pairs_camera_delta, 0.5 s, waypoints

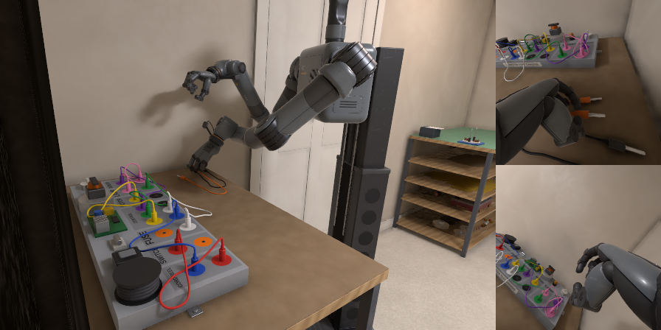R -203 -252 1098, -35 92 -20, -50 -36 -79, 9, tips 17 29 108, 26 64 109, 6 44 75, -13 40 67. L -217 22 1234, -36 79 50, 41 -35 84, 1, tips 16 -33 107, 25 -56 108, 6 -45 64, -13 -42 56. Base. Camera 408, 4 -96 -28

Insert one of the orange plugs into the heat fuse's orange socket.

R: position x=+0 y=+0 z=+0 grip=+1 thumb thumb_x=+0 thumb_y=+0 thumb_z=+0 index index_x=+0 index_y=+0 index_z=+1 middle middle_x=+0 middle_y=+0 middle_z=+0 ring ring_x=+0 ring_y=+0 ring_z=+0 | L: position x=+16 y=+0 z=-31 rotation rx=-6.4 ry=+3.7 rz=+2.6 grip=-1 thumb thumb_x=+3 thumb_y=-8 thumb_z=-4 index index_x=+0 index_y=+7 index_z=-4 middle middle_x=+0 middle_y=+0 middle_z=+0 ring ring_x=+0 ring_y=+0 ring_z=+0 | base forward=+0 left=+0 turn_left=+0.0
